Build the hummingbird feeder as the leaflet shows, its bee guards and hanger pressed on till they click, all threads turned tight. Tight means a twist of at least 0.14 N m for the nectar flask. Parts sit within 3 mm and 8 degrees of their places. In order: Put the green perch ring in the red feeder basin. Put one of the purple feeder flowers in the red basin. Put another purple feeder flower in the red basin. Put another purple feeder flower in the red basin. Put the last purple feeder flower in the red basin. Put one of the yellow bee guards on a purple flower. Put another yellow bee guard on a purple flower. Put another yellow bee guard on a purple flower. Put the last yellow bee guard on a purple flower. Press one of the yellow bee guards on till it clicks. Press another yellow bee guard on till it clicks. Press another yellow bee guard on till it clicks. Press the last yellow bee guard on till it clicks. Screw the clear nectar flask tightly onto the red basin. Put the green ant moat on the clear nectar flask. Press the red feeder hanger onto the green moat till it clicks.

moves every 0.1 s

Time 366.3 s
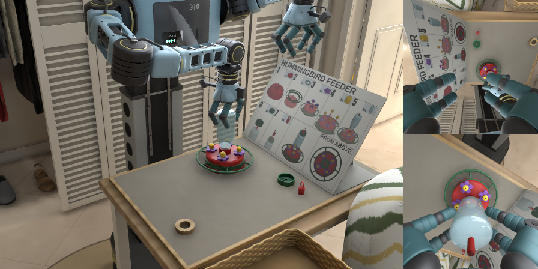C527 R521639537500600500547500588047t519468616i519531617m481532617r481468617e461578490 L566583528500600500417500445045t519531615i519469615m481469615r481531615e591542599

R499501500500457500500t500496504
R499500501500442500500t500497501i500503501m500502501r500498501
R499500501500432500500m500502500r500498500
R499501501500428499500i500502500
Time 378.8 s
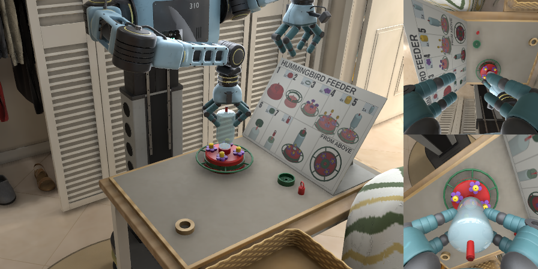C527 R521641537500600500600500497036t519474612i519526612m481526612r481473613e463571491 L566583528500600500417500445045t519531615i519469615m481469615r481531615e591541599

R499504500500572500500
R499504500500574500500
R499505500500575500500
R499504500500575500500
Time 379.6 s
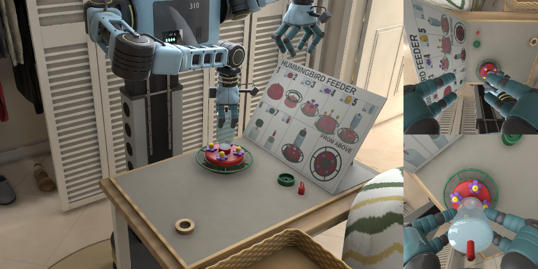C527 R521641537500600500494500400036t519474612i519526612m481526612r481473613e462575491 L566583528500600500417500445045t519531615i519469615m481469615r481531615e591541599

R499504500500575500500
R499505500500575500500
R499504500500575500500
R499504500500575500500
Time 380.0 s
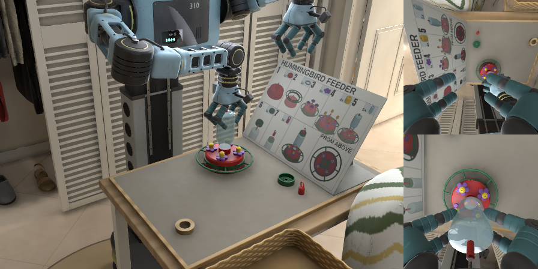C527 R521641537500600500424500436036t519474612i519526612m481526612r481473613e461578491 L566583528500600500417500445045t519531615i519469615m481469615r481531615e591541599

R499504500500575500500
R500505500500575500500
R500505500500575500500
R499504500500575500500
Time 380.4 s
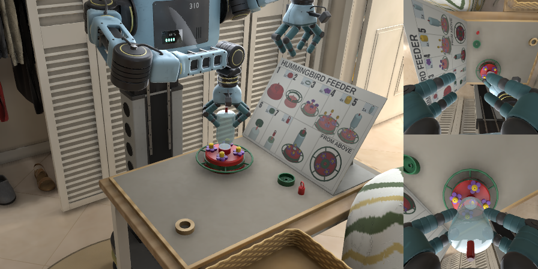C527 R521641537500600500401500511036t519474612i519526612m481526612r481473613e461582491 L566582528500600500417500445045t519531615i519469615m481469615r481531615e591541599

R500504500499575500500
R500505500499575500500
R499505500500575500500
R500504500500575500500
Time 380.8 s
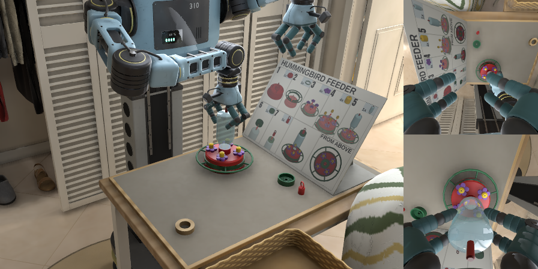C527 R521641537500600500439500579036t519474612i519526612m481526612r481473613e460585492 L566583528500600500417500445045t519531615i519469615m481469615r481531615e591541599

R499504500500575500500
R500504500500575501500
R499504500500573500500
R499505500500564501500
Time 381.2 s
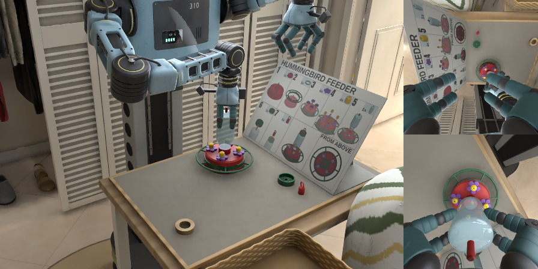C527 R521642537500600500515500599036t519474612i519526612m481526612r481473613e459590493 L566583528500600500417500445045t519531615i519469615m481469615r481531615e591541599

R499505500499551500500
R499504500500533501500
R499504500500518500500
hold
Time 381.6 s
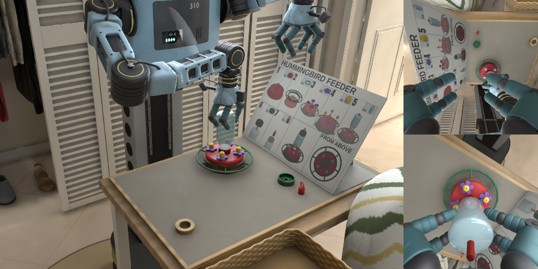C527 R521642537500600500549500587036t519474612i519526612m481526612r481473613e459592494 L566583528500600500417500445045t519531615i519469615m481469615r481531615e591541599

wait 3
R499501500t500511495i500483491m500483491r500518491
Rt500504499i500494498m500494498r500506498
R499500500t500499501i500501501m500501501r500498502
R499499500500498501500t500497503i500504504m500504504r500495505
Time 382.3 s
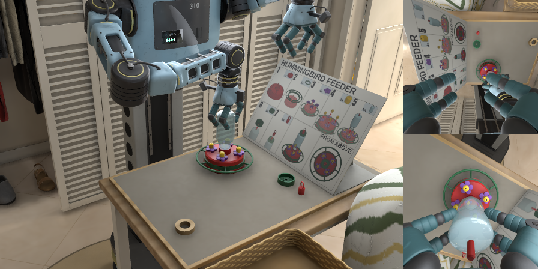C527 R521641537500600500550500587039t519473612i519528613m481528613r481472614e458592494 L566583528500600500417500445045t519531615i519469615m481469615r481531615e591541599

R499499500500489500500t500494505i500507506m500507506r500492507
R499500500500476500500t500490508i500510508m500510508r500489509
R499500500500458500500t500491506i500508505m500508505r500494503
R499500501500444500500t500496503i500504502m500504502r500498500
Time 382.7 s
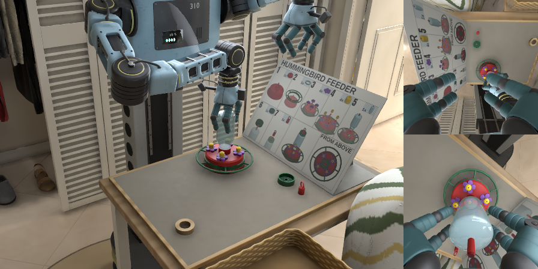C527 R521641537500600500531500595058t519463620i519537620m481537620r481462622e459591493 L566583528500600500417500445045t519531615i519469615m481469615r481531615e591541599

R499500501500435500500t500500499
R499501501500432500500t500501499i500500499m500500499
R499501500500430500500r500500499
R499501500500429500500
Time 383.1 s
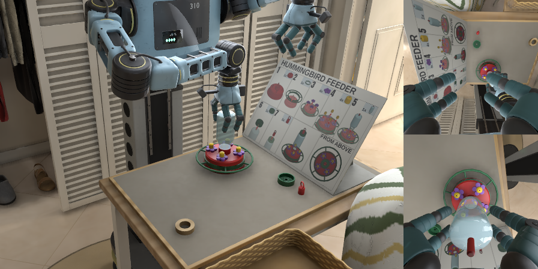C527 R521641537500600500460500592059t519463620i519538620m481538620r481463620e460587492 L566583528500600500417500445045t519531615i519469615m481469615r481531615e591541599

R499501500500429500500
R499501501500429500500
R499501501500429500500
R499501500500429500500
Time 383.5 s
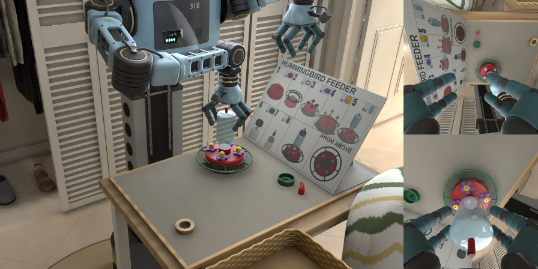C527 R521641537499600500412500547059t519463620i519538620m481538620r481463619e461584492 L566583528500600500417500445045t519531615i519469615m481469615r481531615e591541599

R499500500501429500500
R499501500501431500500
R499501500500439500500
R499501500500450500500
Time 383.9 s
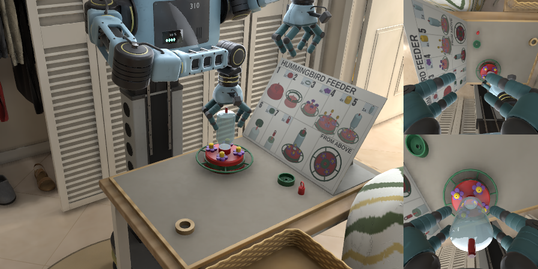C527 R521641537499600500406499465059t519463620i519538620m481538620r481463619e461580491 L566583528500600500417500445045t519531615i519469615m481469615r481531615e591541599

R498501501500468500500
R499500500500483500500
R499500500
hold
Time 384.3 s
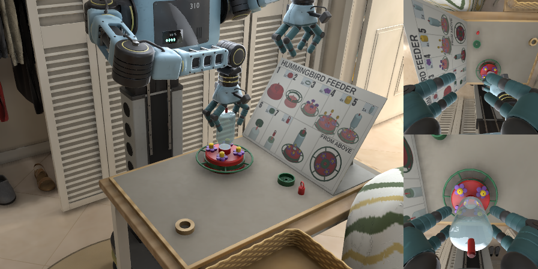C527 R521641537499600500420499440059t519463620i519538620m481538620r481463619e461579491 L566583528500600500417500445045t519531615i519469615m481469615r481531615e591541599

hold
hold
Rt500508494i500491493m500491493r500509493
R499502501500500499500t500512490i500488490m500488490r500512490
R498502500t500511491i500489491m500489491r500511491
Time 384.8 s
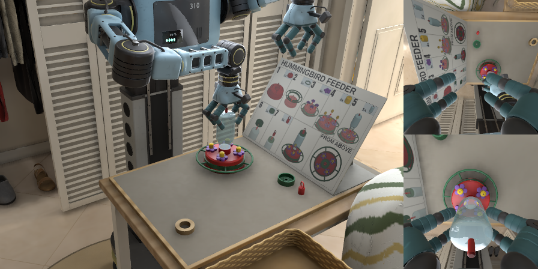C527 R521641537500600500420499440041t519472613i519529613m481529613r481471613e461579491 L566583528500600500417500445045t519531615i519469615m481469615r481531615e591541599

R498503500501500499500t500509494i500491494m500491494r500509494
R498503500501502499500t500502501i500496500m500496500r500504500
R499505501501512499500t500507498i500487496m500486495r500513495
R498506501500524500500t500514494i500479490m500478489r500522489
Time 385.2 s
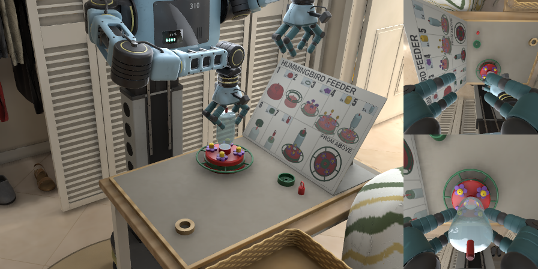C527 R521641537501600500417501445038t519473612i519527612m481528613r481472613e461580491 L566583528500600500417500445045t519531615i519469615m481469615r481531615e591541599

R498507500500541500500t500516492i500477488m500476487r500524487
R498506500500555500500i500478488m500477487
R498506501500564500500t500514493
R498506501500568500500
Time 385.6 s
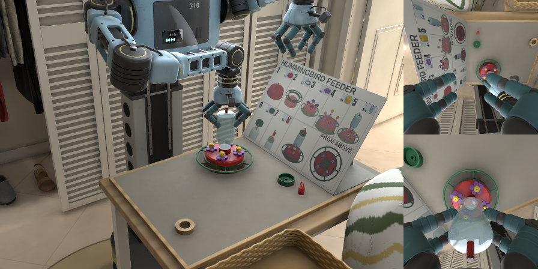C527 R521642537501600500400501499036t519474611i519526612m481527612r481473612e460582491 L566583528500600500417500445045t519531615i519469615m481469615r481531615e591541599

R498505501501570500500r500523487
R499505501501570500500
R499506500500571500500
R499506501500570501500
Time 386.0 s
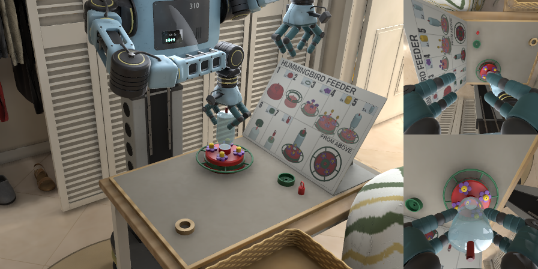C527 R521642537501600500426500568036t519474611i519526612m481527612r481473612e459586492 L566583528500600500417500445045t519531615i519469615m481469615r481531615e591541599

R499505500500565501500
R499505500500558501500
R499506500500548500500
R499506500500539500500
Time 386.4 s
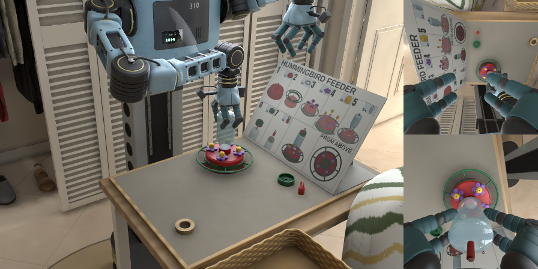C527 R521642537501600500478500598036t519474611i519526612m481527612r481473612e459590493 L566583528500600500417500445045t519531615i519469615m481469615r481531615e591541599

R499506500500530500500
R499505500500523500500
R499505500500515500500
hold
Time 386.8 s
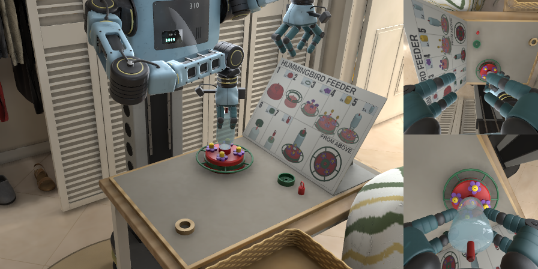C527 R521642537501600500500500600036t519474611i519526612m481527612r481473612e458591493 L566583528500600500417500445045t519531615i519469615m481469615r481531615e591541599

hold
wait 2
R499501500500500500500
hold
hold
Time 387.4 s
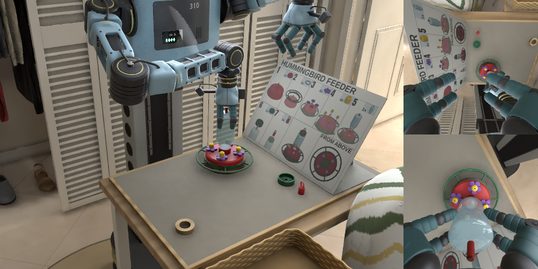C527 R521642537501600500502500600036t519474611i519526612m481527613r481473612e458591493 L566583528500600500417500445045t519531615i519469615m481469615r481531615e591541599

hold
R499501501500500500500
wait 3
Rt500513494i500480489r500522487
Rt500506498i500490496m500489495r500512495
Rt500500501i500500501m500501500r500500501
Rt500499501i500503502m500503503r500497503
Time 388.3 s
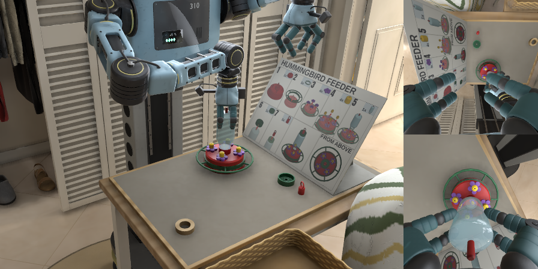C527 R521642537501600500502500600038t519473612i519527613m481528613r481472613e458591493 L566583528500600500417500445045t519531615i519469615m481469615r481531615e591541599

Rt500496504i500506505m500506506r500494505
Rt500489510i500511511m500511512r500488511
R499502500t500487511i500512510m500511510r500488510
R499501500t500492506i500506504m500505503r500494504
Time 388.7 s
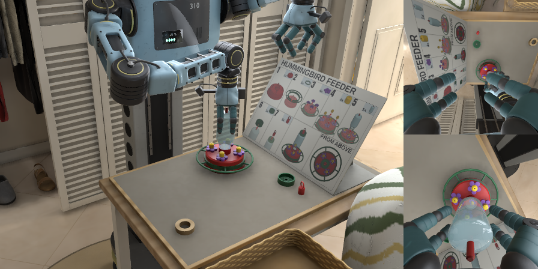C527 R521642537501600500502500600062t519461623i519539623m481540624r481460623e458591493 L566583528500600500417500445045t519531615i519469615m481469615r481531615e591541599

Rt500498501r500499500
Rt500501499
Rr500501499
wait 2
R499490500500502500500 L499513498500503500500
R499479500 L499526494500506500500
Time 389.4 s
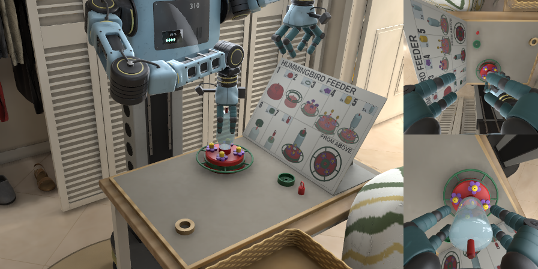C527 R521640537501600500503500600062t519461622i519539622m481539622r481461622e458591493 L566584528500600500416500446046t519531615i519469615m481469615r481531615e591541599

R499468500 L499544491500511500500
R499463499 L499556488500514500500
R494458495e501469491 L499565487500516500500
R486457488e492465487 L499568486499516500500
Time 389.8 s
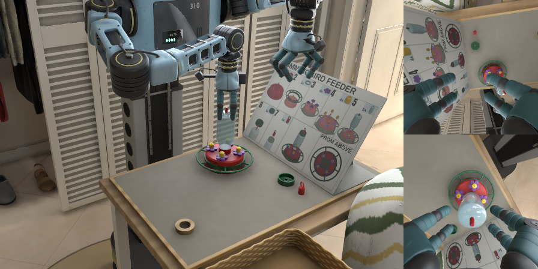C527 R521628536501600500503500600062t519461622i519539622m481539622r481461622e459586492 L566601524500600501409500459046t519531615i519469615m481469615r481531615e592548596

R472465477500500501500 L499570486499516500500
R460478466 L498570486499517500500e500524484
R451496458 L498570487499517499500e498524482
R448512454 L498570486499517499500e496525480
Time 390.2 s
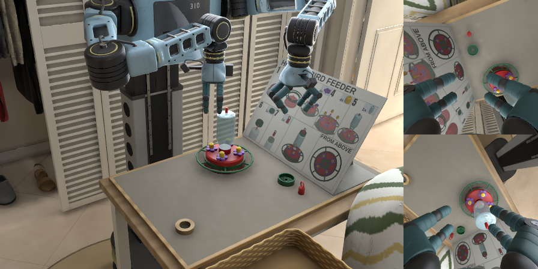C527 R509621526501600500503500600062t519461622i519539622m481539622r481461622e447579486 L566623520500600501403500476046t519531615i519469615m481469615r481531615e592556591

R448526455 L499571486499517499500
R451537458 L499571487499517500500
R455545462 L500571488499517500500
R459550466 L500569488498517500500
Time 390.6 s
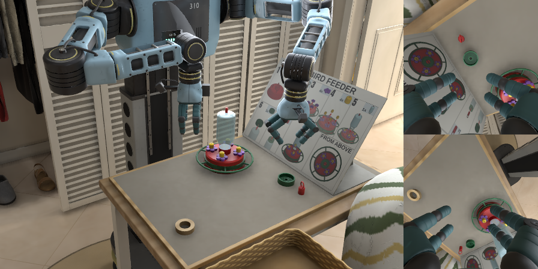C527 R495631515501600501503499600062t519461622i519539622m481539622r481461622e424582485 L565642516500600501400500491046t519531615i519469615m481469615r481531615e590566584

R465551471 L500564489498515500500
R471549477499500501500 L500557490499513500500
R479540484 L500545493499510500500
R486531490 L500533495499508499500
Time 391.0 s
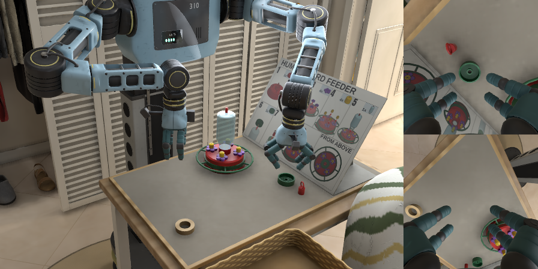C527 R484647506500600501503499600062t519461622i519539622m481539622r481461622e411585489 L565662512499600501400499508046t519531615i519469615m481469615r481531615e586576578

R492519494 L500520498
hold
L500504500499501500500
hold
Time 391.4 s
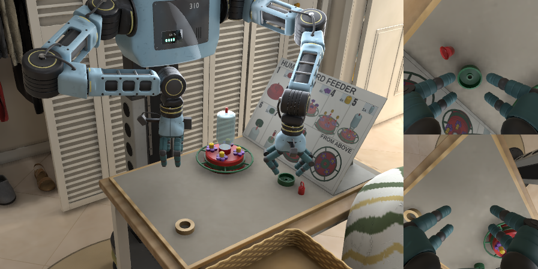C527 R483650505500600500503500600062t519461622i519539622m481539622r481461622e409586490 L565666511500600500401500511046t519531615i519469615m481469615r481531615e585578577

hold
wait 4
R501500502 L501501502
hold
hold
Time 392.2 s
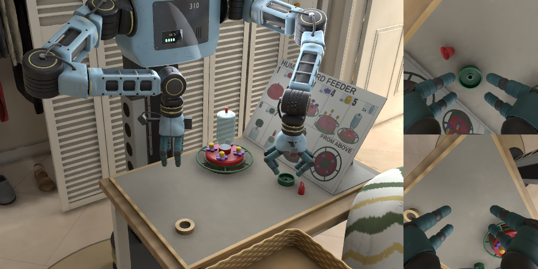C527 R483650505500600500503500600062t519461622i519539622m481539622r481461622e409586490 L565666511500600500401500511046t519531615i519469615m481469615r481531615e585578577

L501500501
hold
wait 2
L500512501
L500522502
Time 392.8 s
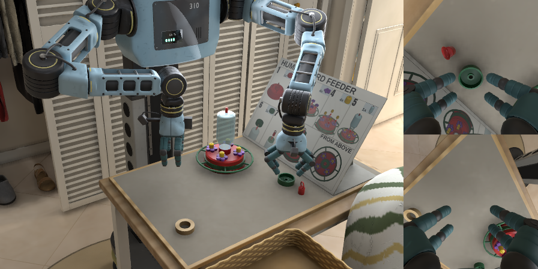C527 R483650505500600500503500600062t519461622i519539622m481539622r481461622e409586490 L566666511500600500401500511046t519531615i519469615m481469615r481531615e585578577

L500527502
L500524502
L500516501
L500510501
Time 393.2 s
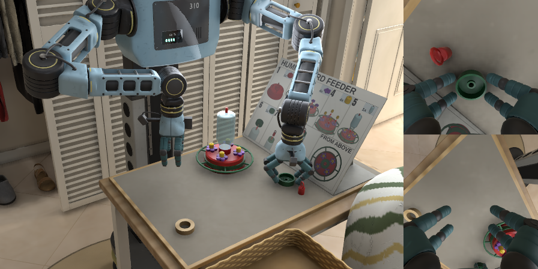C527 R483650505500600500503500600062t519461622i519539622m481539622r481461622e409586490 L566673511500600500401500511046t519531615i519469615m481469615r481531615e583583576

hold
hold
hold
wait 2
Lt500491494i500509494m500509494r500491494
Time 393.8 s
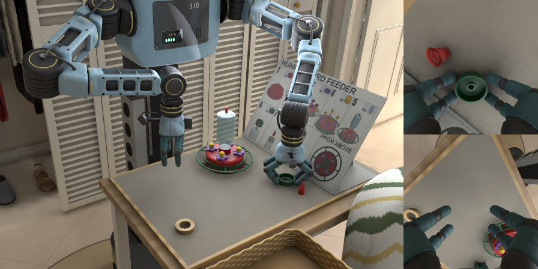C527 R483650505500600500504500600062t519461622i519539622m481539622r481461622e409586490 L566674512500600500401500511045t519531614i519469615m481469614r481531615e583583576

R500501501 L500502501
L499503501t500492495i500509495m500509495r500491495
L499503501t500501500i500499500m500499500r500501500
Lt500499500i500502499m500503499r500498499
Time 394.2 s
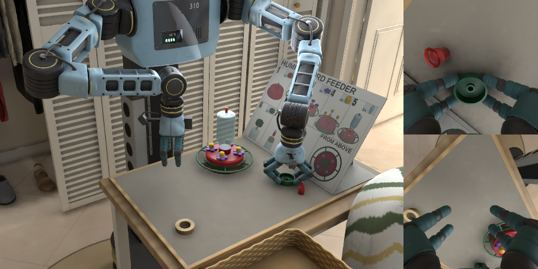C527 R483650505500600500504500600062t519461622i519539622m481539622r481461622e409586490 L566675512500600500401500511035t519525610i519474611m481474611r481526611e583583576

Lt500497499i500506498m500507498r500494498
Lt500495497i500509496m500509496r500491496
Li500508497r500492497
hold
Lt500496499m500507497
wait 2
L500491501
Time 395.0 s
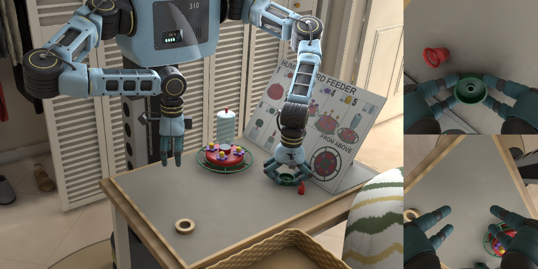C527 R483650505500600500503500600062t519461622i519539622m481539622r481461622e409586490 L566675512500600500401500511032t519524610i519476610m481476610r481524610e583583576

L499480501
L494466504500499500500e509475504
L487456509500498500500e512470509
L479447513e513465512
